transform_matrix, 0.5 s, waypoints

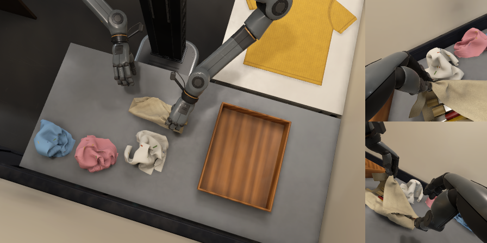R 353 30 127, 48 37 -79, 81 16 57, 58, tips 17 10 123, 27 84 125, 6 84 124, -16 83 121. L 479 232 109, 26 -28 -92, -96 -2 -27, 0, tips 16 -40 125, 24 -54 126, 6 -52 127, -13 -47 121. Base. Camera 670 349 1165, -19 -6 -98, -30 95 0
right matrix: -0.334 0.809 0.484 0.353 0.915 0.155 0.372 0.030 0.225 0.567 -0.792 0.127; gripper: 0.058; thumb: 0.017 0.010 0.123; index: 0.027 0.084 0.125; middle: 0.006 0.084 0.124; ring: -0.016 0.083 0.121
left matrix: -0.059 -0.964 0.260 0.479 -0.959 -0.017 -0.281 0.232 0.276 -0.266 -0.924 0.109; gripper: 0.000; thumb: 0.016 -0.040 0.125; index: 0.024 -0.054 0.126; middle: 0.006 -0.052 0.127; ring: -0.013 -0.047 0.121
base: 0.000 0.000 0.000

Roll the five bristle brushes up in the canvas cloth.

right matrix: -0.333 0.809 0.484 0.353 0.915 0.155 0.371 0.030 0.225 0.567 -0.793 0.127; index: 0.027 0.084 0.124
left matrix: -0.084 -0.934 0.348 0.475 -0.967 -0.008 -0.256 0.229 0.242 -0.358 -0.902 0.134; thumb: 0.019 -0.061 0.117; index: 0.023 -0.042 0.121; middle: 0.006 -0.043 0.122; ring: -0.013 -0.048 0.121
